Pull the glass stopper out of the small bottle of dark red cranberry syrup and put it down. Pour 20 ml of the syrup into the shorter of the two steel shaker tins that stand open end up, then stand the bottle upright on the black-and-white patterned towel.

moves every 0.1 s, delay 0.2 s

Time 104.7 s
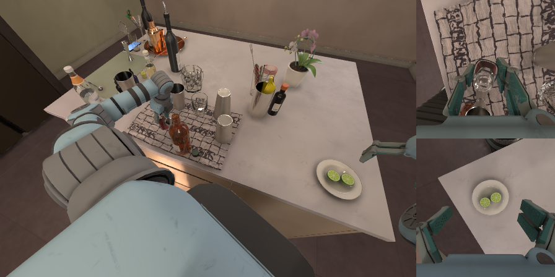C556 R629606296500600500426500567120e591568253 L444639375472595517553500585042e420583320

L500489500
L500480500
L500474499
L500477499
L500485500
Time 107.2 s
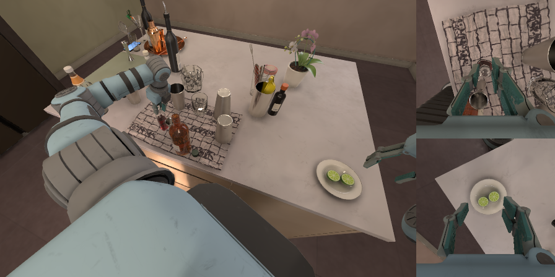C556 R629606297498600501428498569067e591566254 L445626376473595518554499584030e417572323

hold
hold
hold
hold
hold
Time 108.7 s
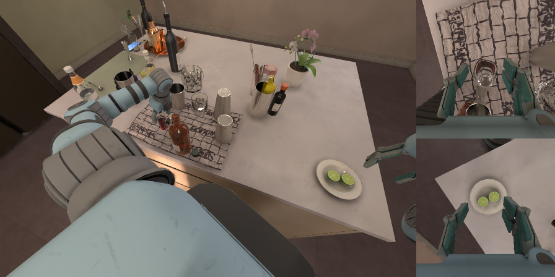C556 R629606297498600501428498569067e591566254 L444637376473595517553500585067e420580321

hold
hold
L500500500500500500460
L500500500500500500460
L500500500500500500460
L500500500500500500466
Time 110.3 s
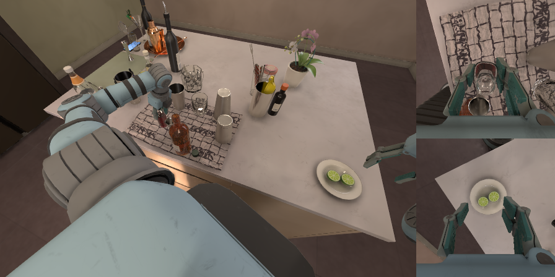C556 R629606297498600501428498569067e591566254 L444630375473595518553500585040e418575322

hold
hold
hold
R498499502501502501500 L504495504501502499500
R495498506502504503500 L509489509501505498500
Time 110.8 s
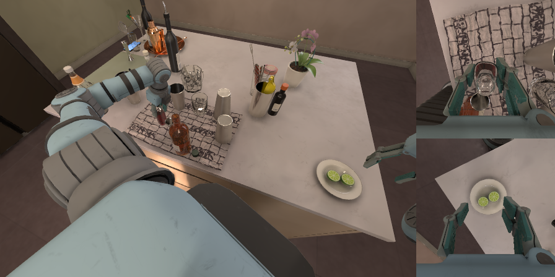C556 R629606297498600501428498569067e591566253 L444627375473595517553500585040e417572323

R490496513503507507500 L517481515502509496500
R486495518504510509500 L524474521504513495500
R482493519504513511500 L529469523505516494500
R479491519504514512500 L532467522506518493500
R478490517504514513500 L532468518506518493500
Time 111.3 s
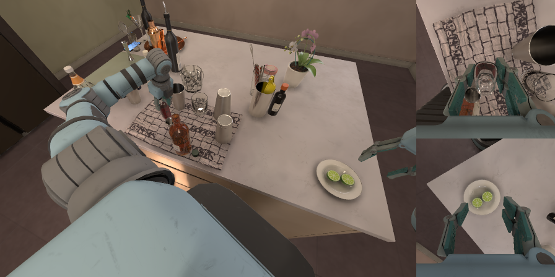C556 R625605302491599505435490575067e591561255 L450620381479595523563495578040e421574325

R476488515503515514500 L533469514505518493500
R476487514502515514500 L534472510505518494500
R476487514502514514500 L536475507505518494500
R477487514502513514500 L537478503504518494500
R476487514502513515500 L538479500503518493500
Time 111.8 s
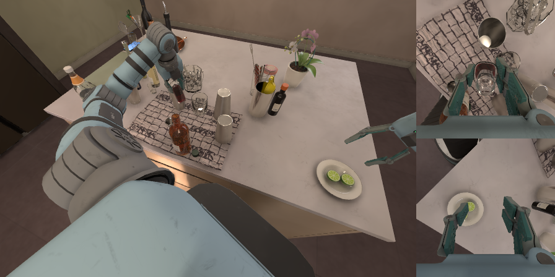C556 R613600310471595514460475588067e591551257 L467604390500594534582481553040e430576331

R476486515501514516500 L539481497503518493500
R477487515501514516500e498502501 L539482495503518493500
R478487516502513515500e498511502 L539483492502518493500
R478488518502513515500 L539484490502519493500
R478488520502514515500 L539484488502519493500
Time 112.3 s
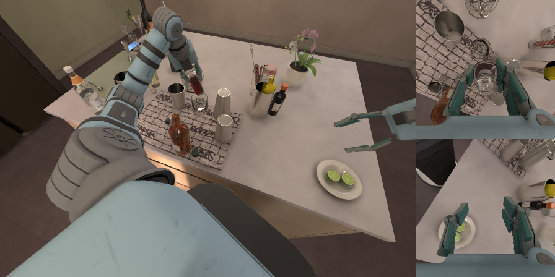C556 R601593318453585525490467594067e590549257 L486594390521591536592470524040e442579335

R479488520502514515500 L539484487502518493500
R479489521502514515500 L538484486502518493500
R480490522502514515500 L538484486502518493500
R480490523502514516500 L538484484502518493500
R479489523502514516500 L538484484502518493500
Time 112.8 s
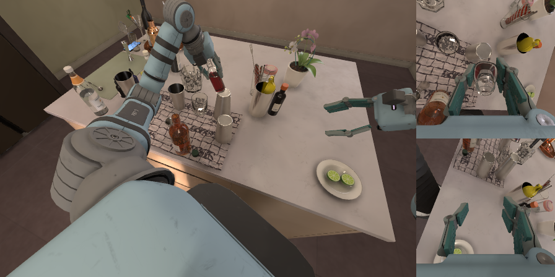C556 R590587328442571539521466592067e587557259 L506586384541586529591459492040e454580337

R480489522502514515500 L537484483502518492500
R479488521502514515500 L538484481503519492500
R480488518502512515500 L538486480504518493500
R482488515502511514500 L539488479504518493500
R486491511501508511500 L540488478504518492500
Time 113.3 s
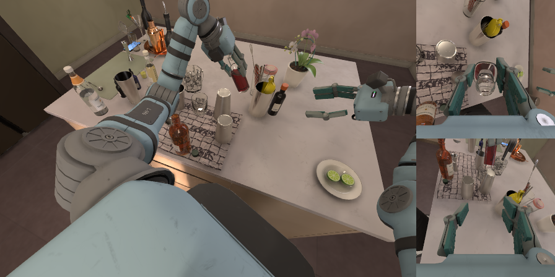C556 R579582340437554556550474582067e582566260 L526578376559579516578450462040e467580338

R491494506501505508500 L539489477505517492500
R495497503 L538490476505516492500
R499498500501501501500 L533492477504514493500
L524494482503511495500
L516495488502507496500
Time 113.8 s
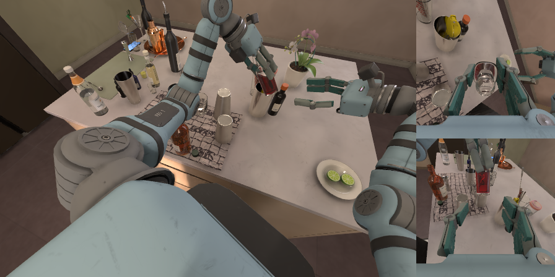C556 R573578345436543564564482575067e578572261 L548573364571570501554446435040e485580335

L507497494501503498500
L501499498500501499500
hold
hold
R497502502
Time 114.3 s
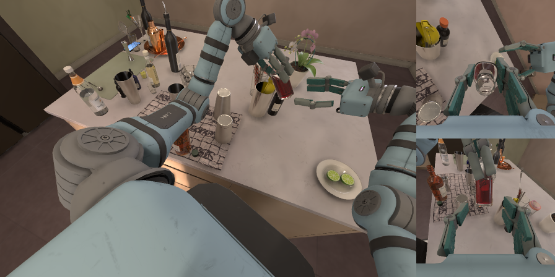C556 R573578345437543565564482575067e578573261 L554571360574567496545446429040e488580334

R493505506
R487509511
R482511516
R480512517
R483511515
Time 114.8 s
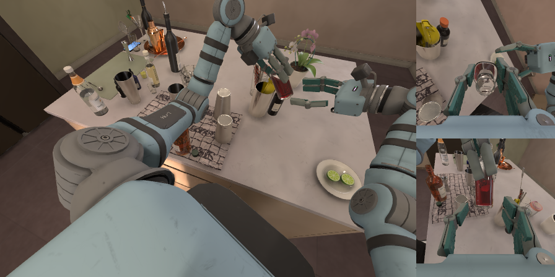C556 R571580348437543564564482575067e576572262 L553571360574567496545446429040e487580334

R488508511
R493504506
hold
hold
hold
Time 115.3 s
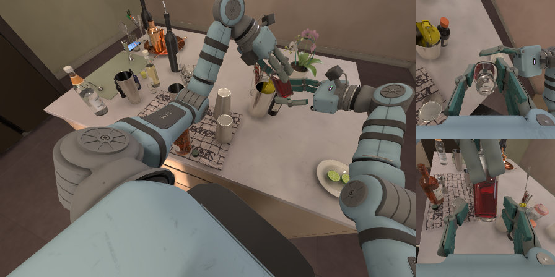C556 R563585354436543564564482575067e572570265 L553571360574567496545446429040e488580334

R500499500500500500460
R500500500500500500460
R500500500500500500460
R500500500500500500463
hold
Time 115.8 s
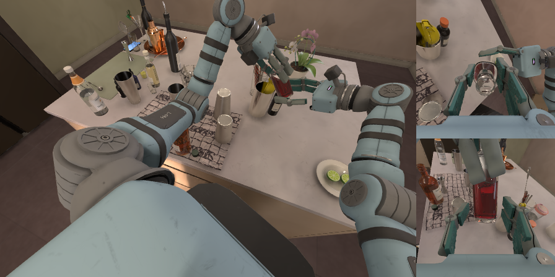C556 R563585355437543564564482575058e572570265 L553571360574567496545446429040e488580334

R500499499
hold
L500499499
hold
hold
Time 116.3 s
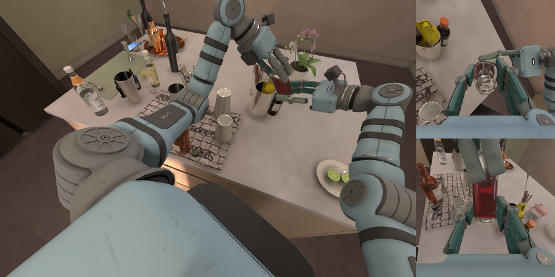C556 R563585355437543564564482575042e572570265 L553571360574567496545446429040e488580334

hold
hold
R499499499
hold
hold
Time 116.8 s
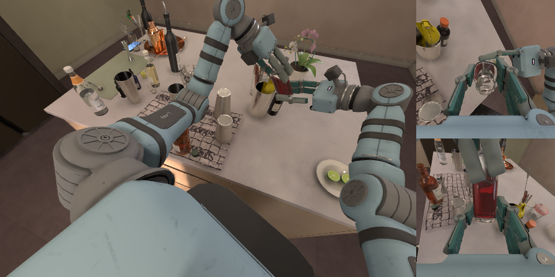C556 R563585355437543564564482575042e572570265 L553571360574567496545446429040e488580334

L500500500500500500517
hold
hold
hold
hold
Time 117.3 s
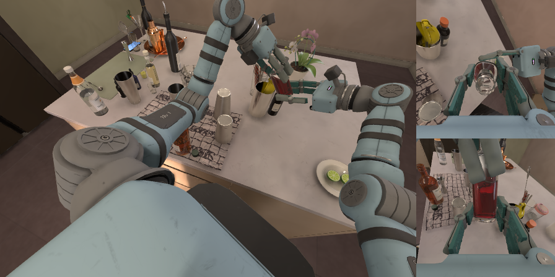C556 R563585355437543564564482575042e572570265 L553571360574567496545446429040e488580334

hold
L500499499
L497496500501499499500
L494492501501499498500
L488485503502498496500
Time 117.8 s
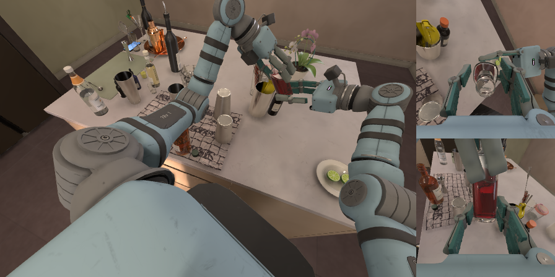C556 R563585355437543564564482575042e572570265 L554571360574567496545446429057e488580334

L483479505503496495479
L481476506504496494500
L482477506503496494500
L486482504502497496500
L491488503502498497500
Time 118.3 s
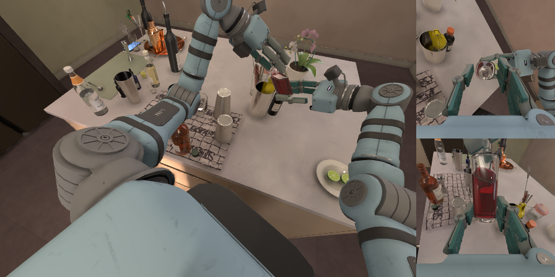C556 R563585355437543564564482575042e572570265 L547563362578562503545446429039e480578337

L496494501
hold
hold
hold
L500500499500500500464
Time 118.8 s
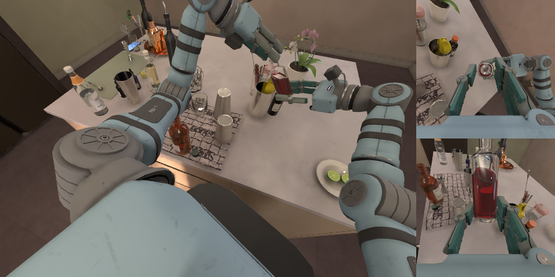C556 R563585355437543564564482575042e572570265 L543558364581558507545446429036e475577339

hold
hold
hold
hold
L499498500
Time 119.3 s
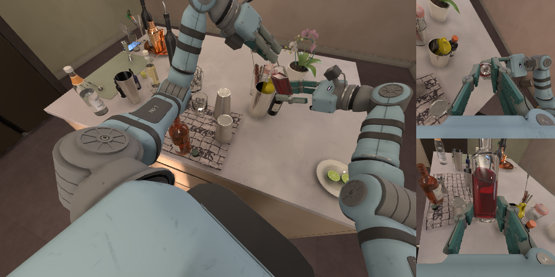C556 R563585355437543564564482575042e572570265 L543558364581558507545446429021e475577339

L497496501
R500499499 L496493502
L494491502
L493489503
L491488503
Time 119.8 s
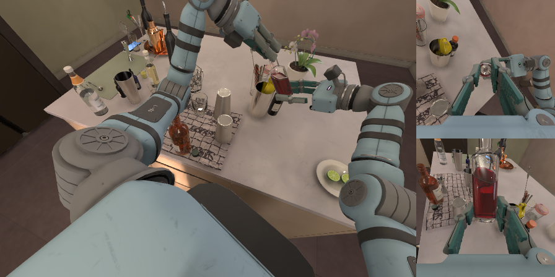C556 R563585355437543564564482575042e572570265 L542556364581558507545446429021e475575340

L492488503
L494490502
L496494501
hold
hold
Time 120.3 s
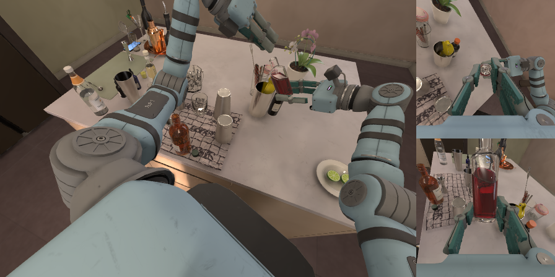C556 R563585355437543564564482575042e572570265 L538551366581558507545446429021e473571341

hold
L496505497500499501500
L491511494500498503500
L483521488501496506500
L476531483502495508500
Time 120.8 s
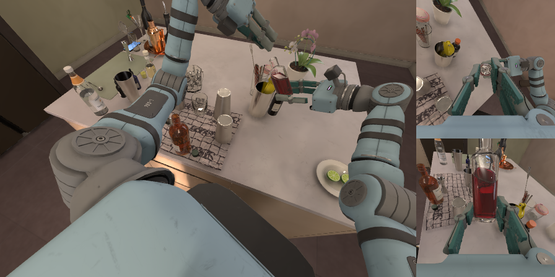C556 R563585355437543564564482575042e572570265 L537551366581559507546446429021e472571341

L474539479502494510500
L474545477501493512500
L477549479501493512500
L480550482501493512500
L483552483501493511500
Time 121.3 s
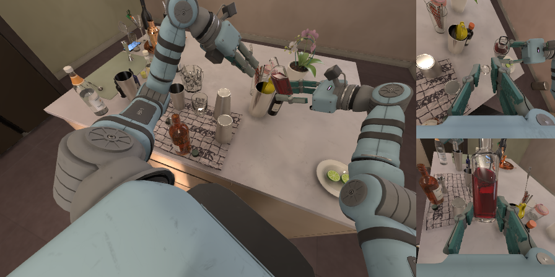C556 R563585355437543564564482575042e572570265 L527568357571568519560456433021e458581338

L484553484501493511500
L485553484500494511500
L485552483500494510500
L485551482500495510500
L485552482499495510500
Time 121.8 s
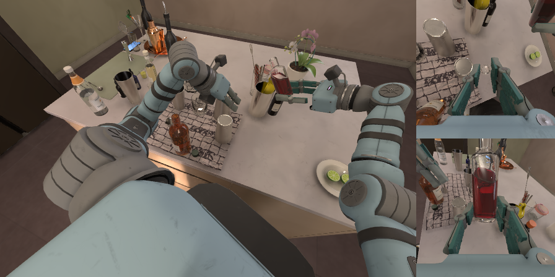C556 R563585355437543564564482575042e572570265 L518594349554579528575470441021e448595327

L486551483499494509500
L487551484500492509500
L489548489501491509500
L490547492502490509500
L489544495504491509500
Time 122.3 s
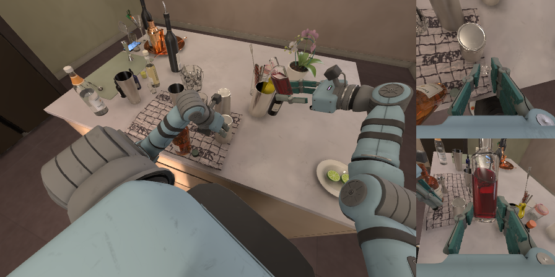C556 R563585355437543564564482575042e572570265 L512621341539586533584482449021e448612305

L489539496505492509500
L491535497504495508500
L494531497503497506500
L497523498
L500516499
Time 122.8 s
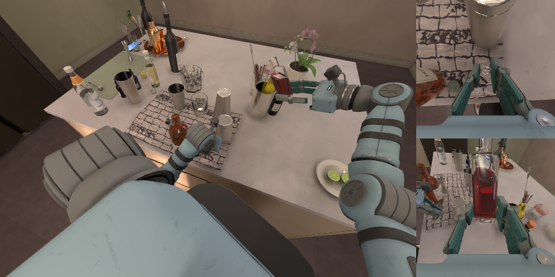C556 R563585355437543564564482575042e572570265 L506643338520589541592497461021e455621280

L501509500
L501505500
hold
L500500500
hold
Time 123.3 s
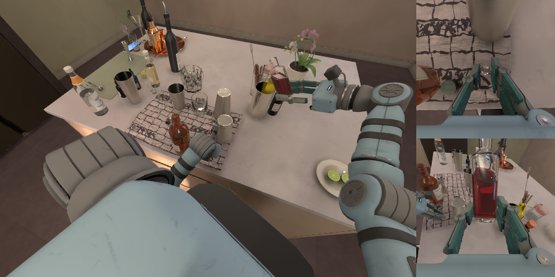C556 R563585355437543564564482575042e572570265 L506651338518589543593500462021e455622274

hold
L500500500500500500518
hold
hold
hold
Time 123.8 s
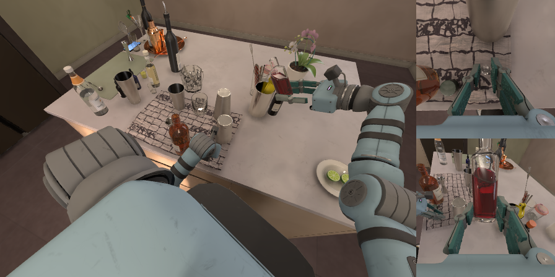C556 R563585355437543564564482575042e572570265 L506651338518589543593500462021e455622274

hold
hold
L500495500500500500507
L500489500
L502481499500500499500
L505475499501501498519
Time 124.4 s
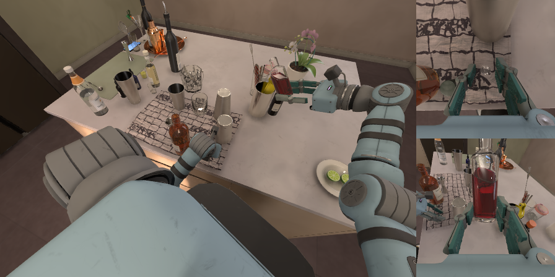C556 R563585355437543564564482575042e572570265 L506651338518589543593500462042e455622274

L512471497502502494500
L519472496502503490500
L526473495503504485500
L530474494504505483500
L532474494504505482500
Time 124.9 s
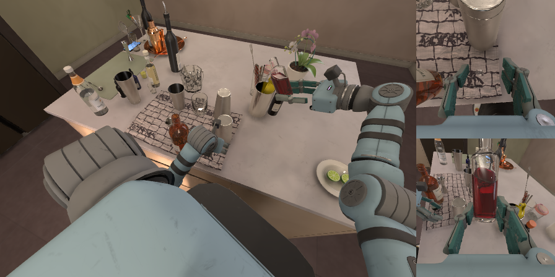C556 R563585355437543564564482575042e572570265 L510639337526586544591493460065e458622277

L532475496504505481500
L530474500504505481500
L527473503505505482500
L524470507507504482500
L520469510509503482500
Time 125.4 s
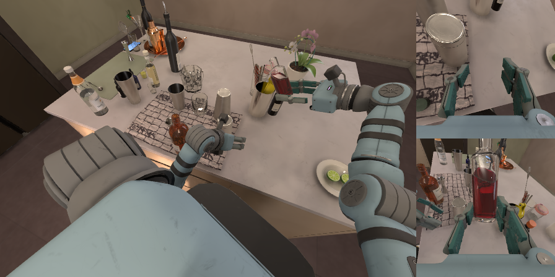C556 R563585355437543564564482575042e572570265 L525626335553571546582470451065e461622276

L516465513510503482500
L512463514511502483500
L508461515512502484500
L506459514513502484500
L506457513513503484500
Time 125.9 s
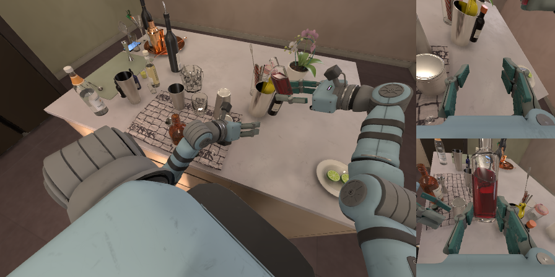C556 R563585355437543564564482575042e572570265 L535609341573545552568456442065e457621282

L507457512512503484500
L509456513510504483500
L510458513509504483500
L513462514507503484500
L517469515505502486500
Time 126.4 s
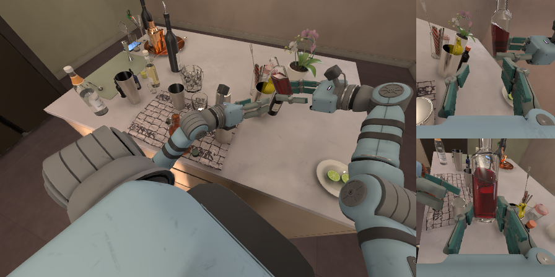C556 R563585355437543564564482575042e572570265 L539588348584513553552452429065e450618293

L521479515502501490500
L523489513501500494500
L523495511501500497500
L520498508
L513499506
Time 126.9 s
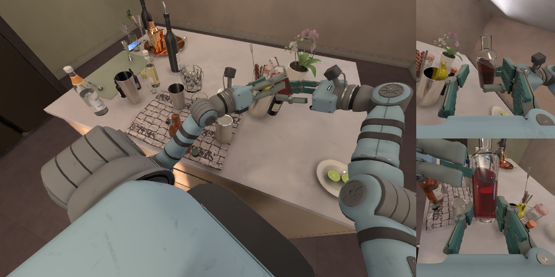C556 R563585355437543564564482575042e572570265 L548574355586493550540448424065e461617299

L507500504
L503500502
hold
hold
L500500499500500500460
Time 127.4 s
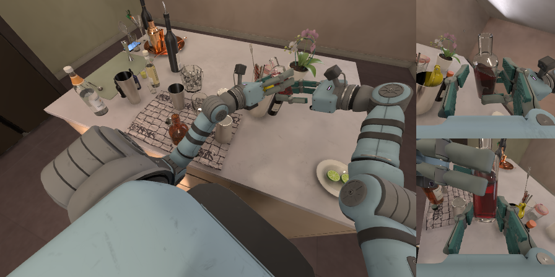C556 R563585355437543564564482575042e572570265 L554574359586491550539448424065e470617299

L500500499500500500460
L500499499500500500460
L500499499500500500466
hold
hold
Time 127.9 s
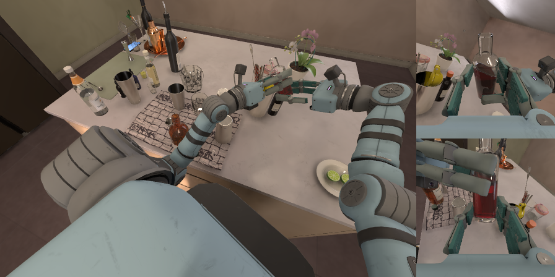C556 R563585355437543564564482575042e572570265 L554574359586491550539448424040e470617299

hold
hold
hold
R500500500500500500522
hold
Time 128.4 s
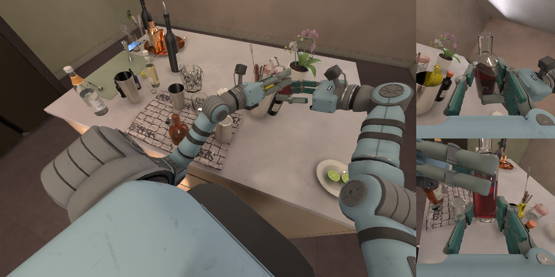C556 R563585355437543564564482575042e572570265 L554574358586491550539448424040e470617299

hold
R500499499
hold
hold
hold
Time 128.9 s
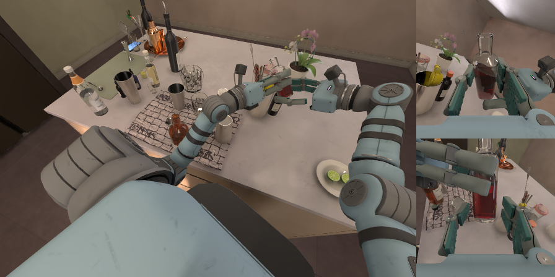C556 R563585355437543564564482575064e572570265 L554574358586492550539448424040e470617299

R503497496 L497499502
R508494491 L494498504
R515490483 L487497508
R521485477 L480498511499499500500
R524483474 L472502513499497500500
R523483474 L465505514498495500500
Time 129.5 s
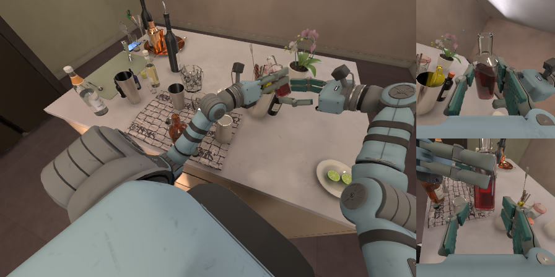C556 R566582351437543565564482575064e574572263 L552573360586492550539448424040e465616302

R518487479 L461507514498495500500
R511491487 L460509515497497501500
R505495494 L462513518497499501500
L464515524496500502500
L465516529496501502500
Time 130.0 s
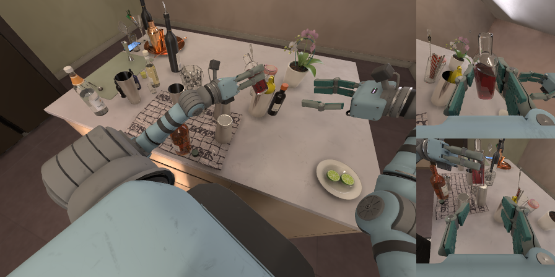C556 R577575341437543565564482574064e580574259 L534576367584495554543446428040e438606311

L466516532496501502500
L473513526497501502500
L481510519497500502500
L484509514497500502500
L484507513
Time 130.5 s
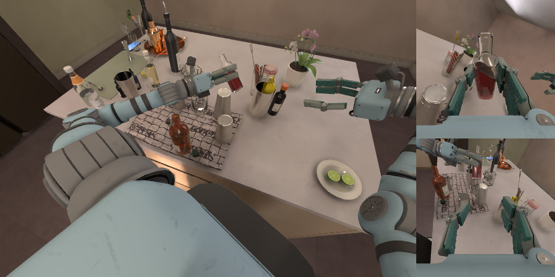C556 R577575340437543564564482575064e581574258 L517584380586501551542442430040e418582317

R500500499 L480508515498500501500
L470513520496500501500
L461520523495501501500
L456524522494501501500
L455528520494499502500
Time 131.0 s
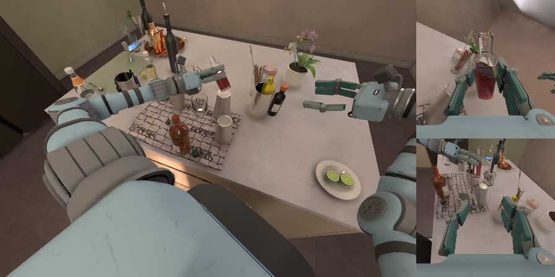C556 R577576340437543564564482575064e581575258 L506590389587505550542439433040e414575319

L454530517495498503500
L455530515496497503500
L455530515495496503500
L459528514494495502500
L467525511492495500500
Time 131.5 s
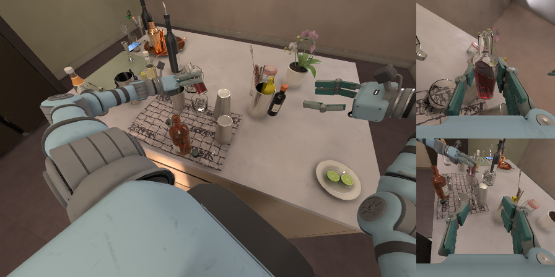C556 R577576340437543564564482575064e581574258 L483603398587512549544435438040e413573318

L479520506489496496500
L492513501487498492500
L500507498487499490500
L503504496487499489500
L504503495486499488500
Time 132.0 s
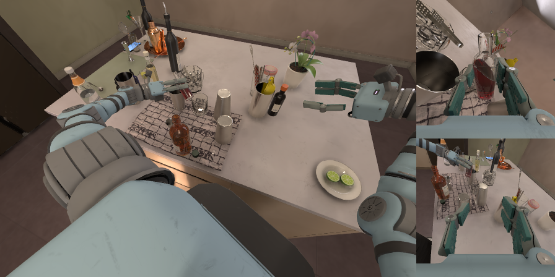C556 R577576340437543564564482575064e581574258 L469615402585516550542422453040e418583317

L504503495487500488500
L503503496487500488500
L502503497488500489500
L502502498490500491500
L502501498492500492500
